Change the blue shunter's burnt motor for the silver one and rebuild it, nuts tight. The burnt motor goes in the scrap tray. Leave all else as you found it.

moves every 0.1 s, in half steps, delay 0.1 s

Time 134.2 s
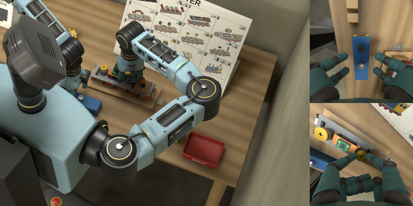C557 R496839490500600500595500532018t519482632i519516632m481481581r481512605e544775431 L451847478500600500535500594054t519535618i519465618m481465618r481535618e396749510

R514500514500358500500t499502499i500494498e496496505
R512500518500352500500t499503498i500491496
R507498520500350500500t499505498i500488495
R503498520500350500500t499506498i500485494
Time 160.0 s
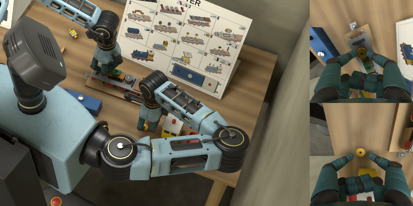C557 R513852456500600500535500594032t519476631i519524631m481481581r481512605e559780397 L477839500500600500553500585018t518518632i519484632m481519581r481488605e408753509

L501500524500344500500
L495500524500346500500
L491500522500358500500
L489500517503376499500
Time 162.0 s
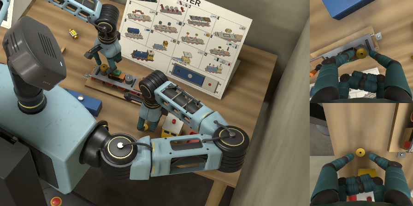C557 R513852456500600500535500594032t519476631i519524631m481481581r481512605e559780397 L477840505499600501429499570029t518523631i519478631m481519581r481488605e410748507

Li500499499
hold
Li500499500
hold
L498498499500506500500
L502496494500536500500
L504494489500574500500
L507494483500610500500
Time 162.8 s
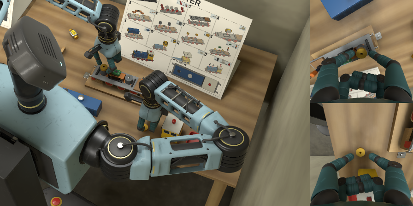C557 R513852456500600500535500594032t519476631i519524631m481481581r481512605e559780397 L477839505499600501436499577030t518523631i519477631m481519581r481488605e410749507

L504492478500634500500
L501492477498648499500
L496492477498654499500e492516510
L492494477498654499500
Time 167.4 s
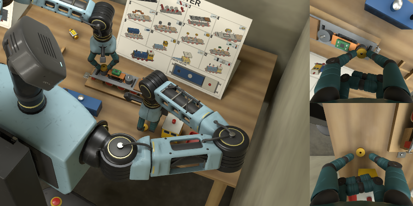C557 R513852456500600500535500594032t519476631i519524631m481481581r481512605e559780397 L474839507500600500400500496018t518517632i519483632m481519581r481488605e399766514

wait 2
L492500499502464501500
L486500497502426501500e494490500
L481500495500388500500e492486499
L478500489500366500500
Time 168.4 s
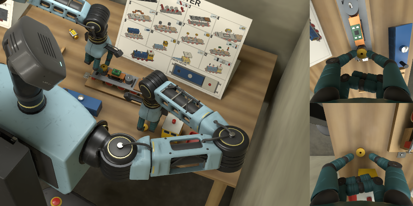C557 R513852456500600500535500594032t519476631i519524631m481481581r481512605e559780397 L469839504500600500464500407018t518518632i519484632m481519581r481488605e396763514

L497498475500344500500
L501500475500344500500
L507500477500344500500e519486495
L512500479500344500500e522484494
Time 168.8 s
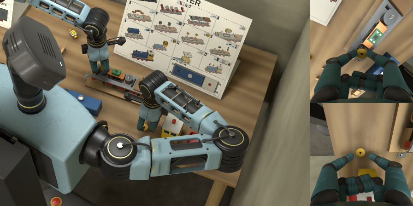C557 R513852456500600500535500594032t519476631i519524631m481481581r481512605e559780397 L470839500500600500548500412018t518518632i519484632m481519581r481488605e398761514

L517500485500344500500e527484491
L520500488501344498500
L522498494501344498500
L522500498500344500500
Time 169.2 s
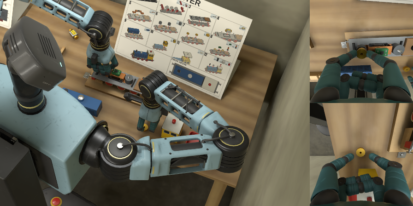C557 R513852456500600500535500594032t519476631i519524631m481481581r481512605e559780397 L473839498500600500598500481018t518518632i519484632m481519581r481488605e402758512

L522500504500344500500
L520500508500344500500e528484489
L518498514503344499500
L515498517503344499500
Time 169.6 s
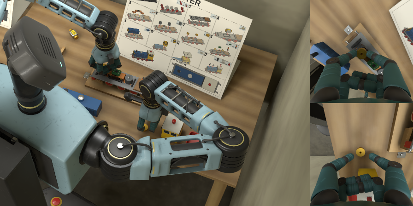C557 R513852456500600500535500594032t519476631i519524631m481481581r481512605e559780397 L476839498499600500584501554018t518518632i519484632m481519581r481488605e405757511

L511500521501344498500
L506498524501344498500
L501498526501344498500
L496498526500348500500e506482491
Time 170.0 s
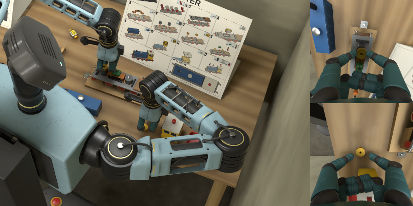C557 R513852456500600500535500594032t519476631i519524631m481481581r481512605e559780397 L478839502500600500501500600018t518517631i519483632m481519581r481488605e408754510

L491498522500358500500e504478491
L488498519502374501500
L490498513502414501500
L493498508502452501500
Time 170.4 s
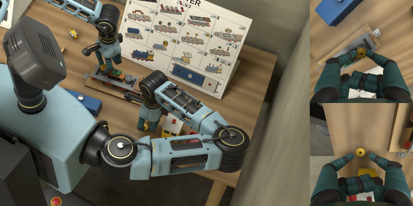C557 R513852456500600500535500594032t519476631i519524631m481481581r481512605e559780397 L477839505499600500435500576018t518517631i519483632m481519581r481488605e408751508

hold
hold
hold
hold
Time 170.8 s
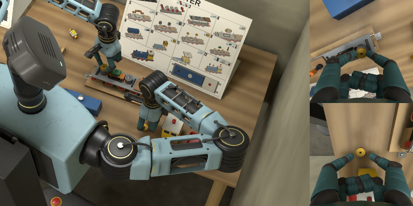C557 R513852456500600500535500594032t519476631i519524631m481481581r481512605e559780397 L477839506499600500429499570018t518517631i519483632m481519581r481488605e409750508

Lt500510500i500492500
Lt500515499i500488500
Lt500519498i500489499
Lt500505499i500494499
Lt500495500i500501499
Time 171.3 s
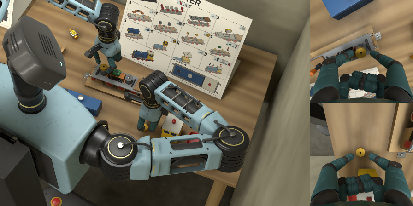C557 R513852456500600500535500594032t519476631i519524631m481481581r481512605e559780397 L477839506499600500429499570043t518533630i519474632m481519581r481488605e408750508

Lt500490501i500506499
Li500506500
Li500503500
Lt500498500
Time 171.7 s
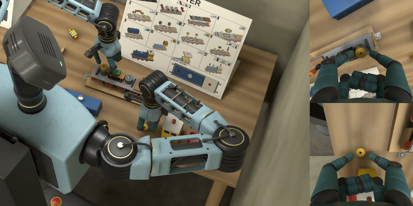C557 R513852456500600500535500594032t519476631i519524631m481481581r481512605e559780397 L477839506499600500429499571030t518524631i519478631m481519581r481488605e408750508

Li500499500
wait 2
L500498494500536500500
L504496489500574500500
L505494481498614499500
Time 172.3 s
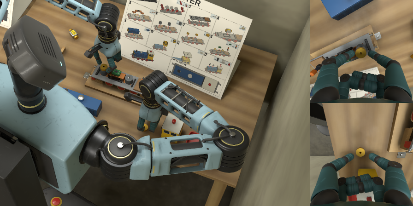C557 R513852456500600500535500594032t519476631i519524631m481481581r481512605e559780397 L477839505499600500436499577029t518523631i519478631m481519581r481488605e408751508

L504492478498636499500
L501490475499648497500
L497492475501652498500
L491494475501654498500e491514507
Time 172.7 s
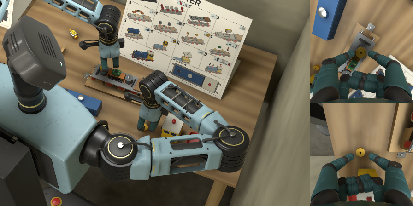C557 R513852456500600500535500594032t519476631i519524631m481481581r481512605e559780397 L478838502500600500505500600029t518523631i519478631m481519581r481488605e407754510

L487496478500656500500e489512506
L482496480500656500500
L479496483500656500500
L476498491500656500500
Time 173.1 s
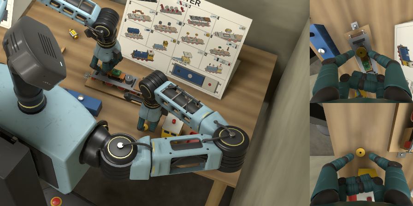C557 R513852456500600500535500594032t519476631i519524631m481481581r481512605e559780397 L476837499500600500580500560029t518523631i519478631m481519581r481488605e405756511

L474498494500656500500
L474498501500656500500e475514509
L474498505500656500500e476512508
L477498510500656500500e476512508
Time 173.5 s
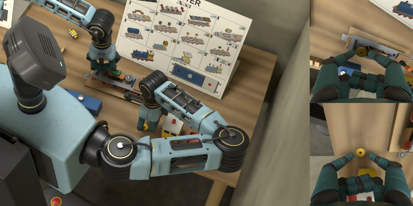C557 R513852456500600500535500594032t519476631i519524631m481481581r481512605e559780397 L473837498500600500597500477029t518523631i519478631m481519581r481488605e400758513

L480498514500656500500e476516508
L483498517500656500500e478514506
L488498521500656500500
L493498523500656500500
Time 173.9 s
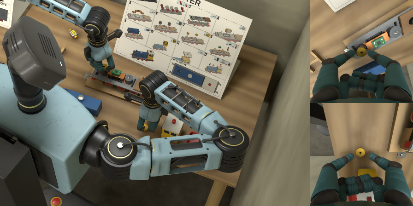C557 R513852456500600500535500594032t519476631i519524631m481481581r481512605e559780397 L470837500500600500545500411029t518523631i519478631m481519581r481488605e397761514

L498498523500656500500
L502500522501656498500e501514503
L507502520501656498500
L512504518501656498500
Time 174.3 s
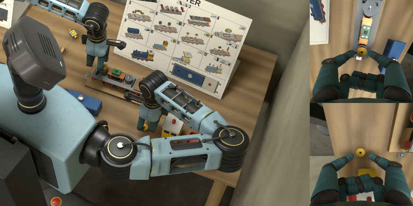C557 R513852456500600500535500594032t519476631i519524631m481481581r481512605e559780397 L470837504500600500460500408029t518523631i519478631m481519581r481488605e396763514

L516504513502654501500
L518504509502644501500
L517504507500626500500
L512508503500586500500
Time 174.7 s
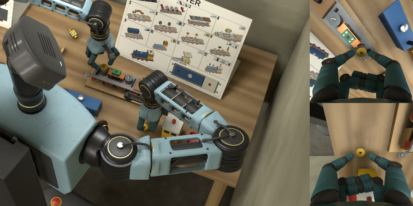C557 R513852456500600500535500594032t519476631i519524631m481481581r481512605e559780397 L472837507500600500405500468029t518523631i519478631m481519581r481488605e398766515

L504512500500548500500
hold
hold
hold
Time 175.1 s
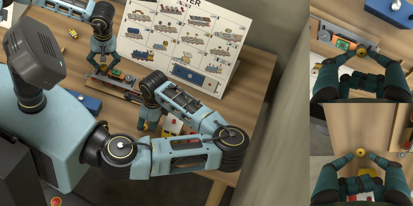C557 R513852456500600500535500594032t519476631i519524631m481481581r481512605e559780397 L474839507500600500400500497029t518523631i519478631m481519581r481488605e399767515

L498500499
Le503494499
hold
hold
hold
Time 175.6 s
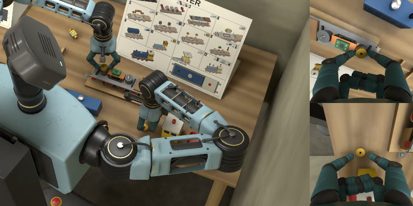C557 R513852456500600500535500594032t519476631i519524631m481481581r481512605e559780397 L473839507500600500400500497029t518523631i519478631m481519581r481488605e399766514

hold
Lt500494500i500509500
hold
hold
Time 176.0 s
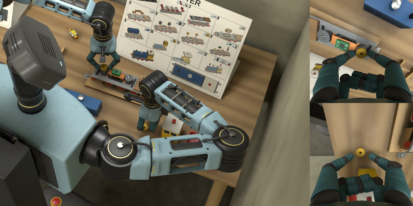C557 R513852456500600500535500594032t519476631i519524631m481481581r481512605e559780397 L474839507500600500400500497021t518519631i519482632m481519581r481488605e399766514

Lt500497500i500508499
Lt501496500i500511498
Lt501494499i500514496
Lt501493498i500517494
Lt501491497i500518493
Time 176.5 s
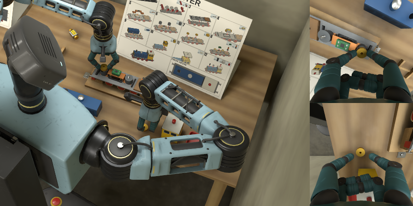C557 R513852456500600500535500594032t519476631i519524631m481481581r481512605e559780397 L474839507500600500400500497019t519518632i519483633m481519581r481488605e399766514

Lt500490497
hold
hold
L491500496501464498500
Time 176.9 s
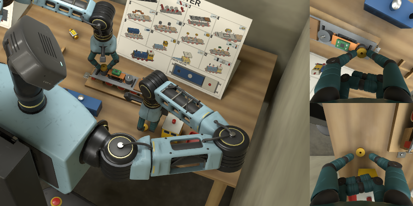C557 R513852456500600500535500594032t519476631i519524631m481481581r481512605e559780397 L474839507500600500400500497018t519518632i519484632m481519581r481488605e399766514

L484500496501424498500
L480500492500386500500
L478500489500364500500e485490500
L480500486500352500500e492488499
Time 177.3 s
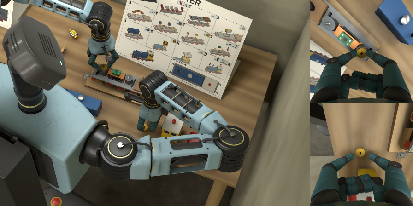C557 R513852456500600500535500594032t519476631i519524631m481481581r481512605e559780397 L471839506500600500415500447018t519518632i519484632m481519581r481488605e397766515

L482500480500346500500e492488499
L487500478500344500500e496488499
L491500475498344499500e503488497
L497500475498344499500e508488497
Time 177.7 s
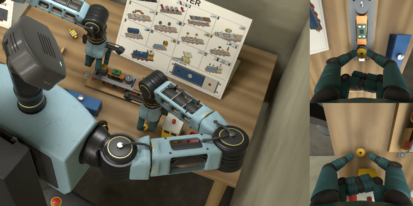C557 R513852456500600500535500594032t519476631i519524631m481481581r481512605e559780397 L469839503500600500485500401018t519518632i519484632m481519581r481488605e396763514

L501500475498344499500e512488496
L508500475500344500500
L512500479500344500500
L515500482500344500500
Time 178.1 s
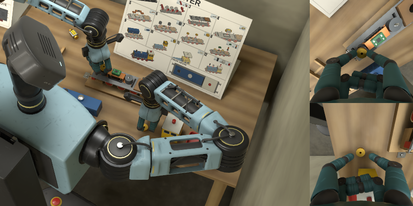C557 R513852456500600500535500594032t519476631i519524631m481481581r481512605e559780397 L470839500500600500557500418018t519518632i519484632m481519581r481488605e397762514

L520500486500344500500e526488493
L521500491498344499500e527484491
L523500496498344499500t500498499i500503498
L523500502500344500500t499497498i500505497
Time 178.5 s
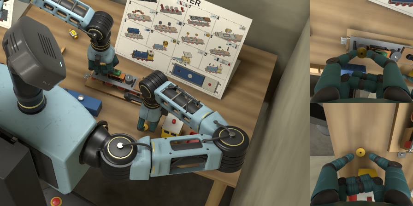C557 R513852456500600500535500594032t519476631i519524631m481481581r481512605e559780397 L473839497500600500600500502019t519518632i519484632m481519581r481488605e402759512

L520500508500342500500t499496498i500507496
L519500512500344500500t500494497i500510495
L516500515501344498500t500492497i500513494
L510498519501344498500t501491497i500516494e516486491
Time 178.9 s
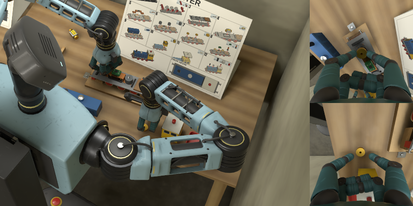C557 R513852456500600500535500594032t519476631i519524631m481481581r481512605e559780397 L477839499500600500570500571019t518518631i519483631m481519581r481488605e405758512

L506498522500344500500e512484492
L502498522500344500500e507482492
L496498522500346500500e505482493
L492498520501356498500e500482494
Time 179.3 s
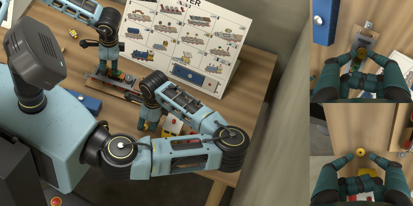C557 R513852456500600500535500594032t519476631i519524631m481481581r481512605e559780397 L478839503500600500480500598018t519518631i519484631m481519581r481488605e408755510

L489498517501374498500t500498501i500504501e498484495
L489498511500412500500t500496501i500507500
Lt500495501i500509500
Lt500493500i500512498
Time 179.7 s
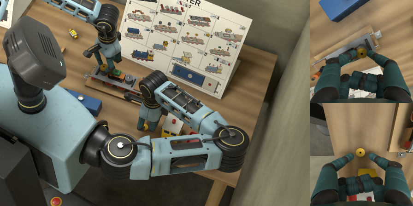C557 R513852456500600500535500594032t519476631i519524631m481481581r481512605e559780397 L477839505500600500431500572019t518519633i519483633m481519581r481488605e407752509

Lt500491498i500515496
Lt501490496i500515494
hold
Lt500514499i500492500
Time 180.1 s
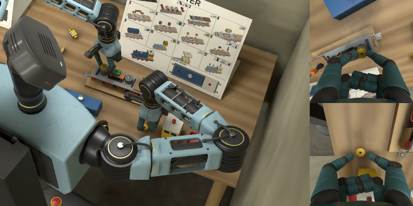C557 R513852456500600500535500594032t519476631i519524631m481481581r481512605e559780397 L477839505500600500429500570018t519518632i519484633m481519581r481488605e407752509

Lt499521499i500488501
Lt499523499i500486501
L498500499t499506500i500494500
Lt500492500i500501498
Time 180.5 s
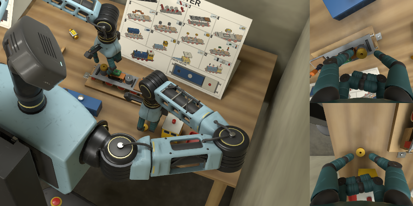C557 R513852456500600500535500594032t519476631i519524631m481481581r481512605e559780397 L477839505500600500429500570048t518538632i519474634m481519581r481488605e407752509

Lt500487500i500506497
Lt501490500i500508496
Lt501494500i500504499
Li500499500
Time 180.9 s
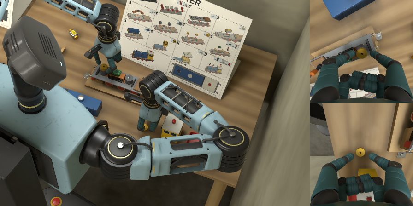C557 R513852456500600500535500594032t519476631i519524631m481481581r481512605e559780397 L477839505500600500429500570029t519525632i519480630m481519581r481488605e407753509

Lt500498500
Lt500498499
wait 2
L500496494501536498500
L504492489501574498500
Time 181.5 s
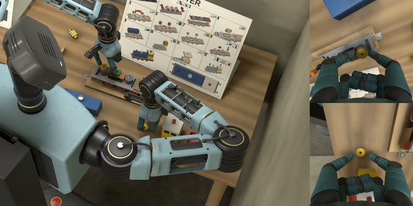C557 R513852456500600500535500594032t519476631i519524631m481481581r481512605e559780397 L477839505500600500430500571028t519522631i519478631m481519581r481488605e407753509

L505490483500612500500
L504488480500634500500
L501488477500646500500
L497492475500650500500
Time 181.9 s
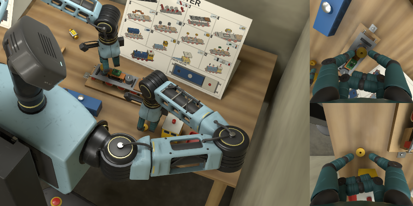C557 R513852456500600500535500594032t519476631i519524631m481481581r481512605e559780397 L478837502500600500493500600028t519522631i519478631m481519581r481488605e407755510

L492494477500652500500e496512505
L486498480500654500500
L483498483500654500500
L480500486501654498500
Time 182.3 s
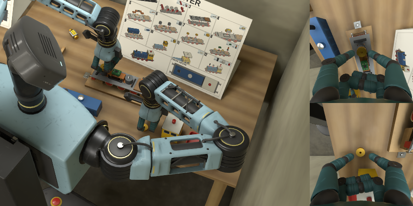C557 R513852456500600500535500594032t519476631i519524631m481481581r481512605e559780397 L477837499500600500571500570028t519522631i519478631m481519581r481488605e405757511

L477498489501654498500
L475500492502654501500e477512508
L475500499502654501500e478510506
L475500503502654501500e478510506
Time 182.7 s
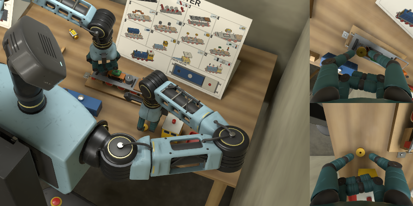C557 R513852456500600500535500594032t519476631i519524631m481481581r481512605e559780397 L473837498500600500600500491028t519522631i519478631m481519581r481488605e401759513

L477498508500654500500e474510507
L478498513500654500500
L483500517500654500500
L486504520500654500500
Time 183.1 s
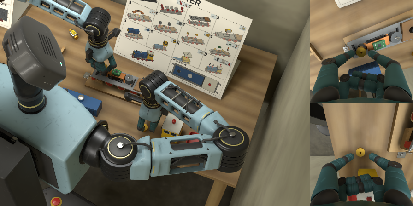C557 R513852456500600500535500594032t519476631i519524631m481481581r481512605e559780397 L470837500501600500558500419028t519522631i519478631m481519581r481488605e397761514

L491506522500654500500
L496510522502652501500e494516504
L501510520502642501500e501514503
L504510517500624500500e504510501
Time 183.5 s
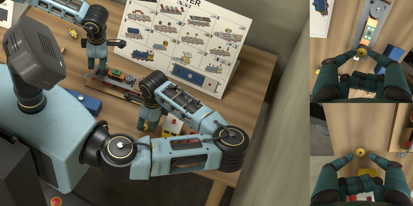C557 R513852456500600500535500594032t519476631i519524631m481481581r481512605e559780397 L469838503500600500478500403028t519522631i519478631m481519581r481488605e396764515

L502506511500586500500
hold
hold
hold
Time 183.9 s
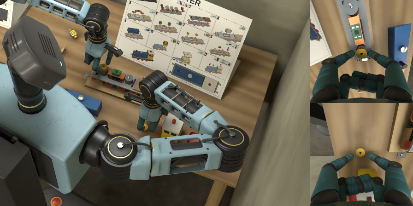C557 R513852456500600500535500594032t519476631i519524631m481481581r481512605e559780397 L470839505500600500444500417028t519522631i519478631m481519581r481488605e396765515

hold
hold
Lt500494500i500508500
hold
hold
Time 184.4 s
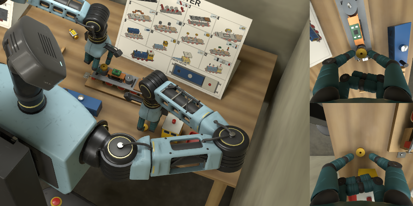C557 R513852456500600500535500594032t519476631i519524631m481481581r481512605e559780397 L470839505500600500443500418022t519519631i519481631m481519581r481488605e396765515

Lt500497500i500509499
Lt500495500i500513498
Lt499493499i500514497
L499500497t499491498i500516495
Lt500490497i500519493
Lt500489496
hold
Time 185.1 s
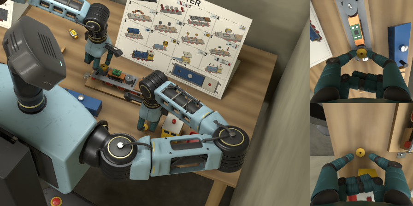C557 R513852456500600500535500594032t519476631i519524631m481481581r481512605e559780397 L470839505500600500443500418019t518518632i519483633m481519581r481488605e396765515

hold
L496500494500466500500
L494500489500428500500
L492500482500390500500
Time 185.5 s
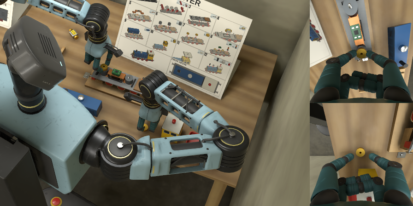C557 R513852456500600500535500594032t519476631i519524631m481481581r481512605e559780397 L470839505500600500447500415019t518518632i519483633m481519581r481488605e396765515

L495500479500366500500
L499500476500354500500e512488496
L503500475500348500500e517488496
L509500478500346500500e519486495
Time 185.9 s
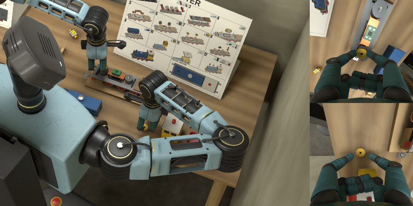C557 R513852456500600500535500594032t519476631i519524631m481481581r481512605e559780397 L469839501500600500521500402019t518518632i519483633m481519581r481488605e397763514

L512500479500346500500e521488495
L517500483498346499500e524488494
L520500488498346499500
L520500493500346500500
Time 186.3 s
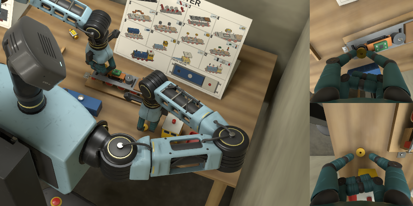C557 R513852456500600500535500594032t519476631i519524631m481481581r481512605e559780397 L471839498500600500588500453019t518518632i519483633m481519581r481488605e400761513

L523500496500346500500
L523500502500346500500
L521500506501346498500e523488492
L519500512501346498500e521486491
